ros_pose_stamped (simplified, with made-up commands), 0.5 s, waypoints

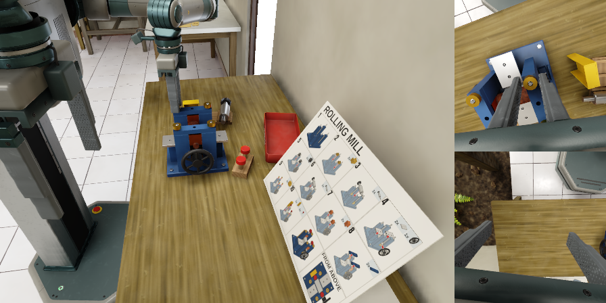R 368 -477 1139, 0 0 -100, 0 100 0, 128. L 425 -3 980, 0 0 -100, 1 100 0, 31. Base. Camera 593 -789 1424, -1 79 -62, 100 2 0
right_pose: {position: {x: 0.3681, y: -0.4771, z: 1.1388}, orientation: {x: 0.001, y: -1.000, z: -0.001, w: 0.001}}
right_gripper: {position: 0.1280}
left_pose: {position: {x: 0.4254, y: -0.0027, z: 0.9796}, orientation: {x: -0.005, y: -1.000, z: 0.000, w: 0.000}}
left_gripper: {position: 0.0307}
base: {forward: 0.0000, left: 0.0000, turn_left: 0.000}

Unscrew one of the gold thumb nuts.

right_pose: {position: {x: 0.3684, y: -0.4770, z: 1.1388}, orientation: {x: 0.001, y: -1.000, z: -0.001, w: 0.001}}
left_pose: {position: {x: 0.4251, y: -0.0026, z: 0.9790}, orientation: {x: -0.591, y: -0.807, z: 0.000, w: 0.001}}
base: {forward: 0.0000, left: 0.0001, turn_left: 0.000}
